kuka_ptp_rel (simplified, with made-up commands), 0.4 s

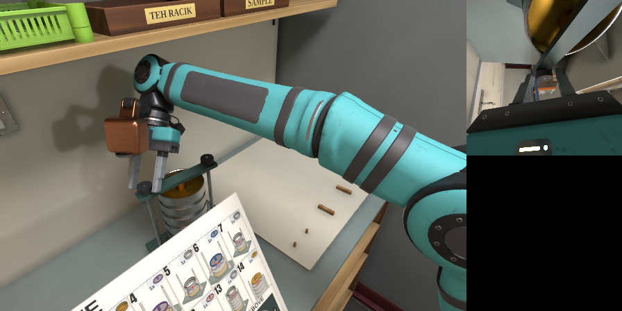R joints -18 19 70 35 106 -110, 717 348 1052, -43 44 -79, -72 -69 1, 44. Base. Camera 252 413 1407, 71 -43 -56, -54 -84 -3

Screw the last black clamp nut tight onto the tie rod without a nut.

PTP_REL {A1 0.02, A2 -0.09, A3 0.11, A4 0.10, A5 -0.27, A6 0.34}
GRIP(20.9)
